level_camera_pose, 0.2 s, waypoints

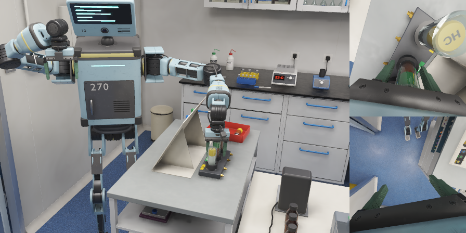R -485 407 1530, 0 100 0, 99 0 14, 110. L 207 775 1534, 0 100 0, -100 0 3, 66. Base. Camera 840, 1 36 93, 100 -1 0
R379602633500600500599500514110 L552694633500600500400500503066 B500500500

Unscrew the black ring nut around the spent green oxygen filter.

R379602632500600500599500514110 L552694633500600500413500550066 B499500500
